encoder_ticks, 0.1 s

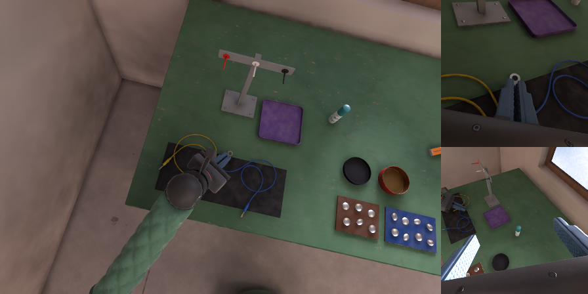R joints 78 37 -35 109 -97 85 -6, 770 -110 469, 48 65 -59, 87 -43 23, 110. L joints 7 52 -2 121 -114 59 -8, 718 381 17, 66 -47 -59, -58 -81 0, 5. Torso joints 564. Camera 478 454 834, 32 -6 -95, 14 -98 11
2930,2466,1645,3290,942,3016,1980,110,2126,2639,2022,3428,748,2720,1954,5,564

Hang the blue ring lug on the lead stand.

2931,2466,1645,3289,943,3016,1981,110,2130,2642,2021,3431,748,2723,1953,0,564
